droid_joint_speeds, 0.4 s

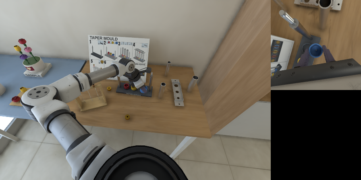R joints -63 89 101 104 81 56 27, 762 11 867, 18 -40 -90, -90 -44 1, 44. Torso joints 671. Base. Head 6 50. Camera 246 8 1458, 64 7 -77, 10 -99 0

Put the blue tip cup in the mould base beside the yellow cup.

[0.17, -0.08, -0.01, -0.35, -0.07, 0.04, 0.19, 0.64, 0.000, 0.000, 0.000, 0.000, 0.00, 0.00]
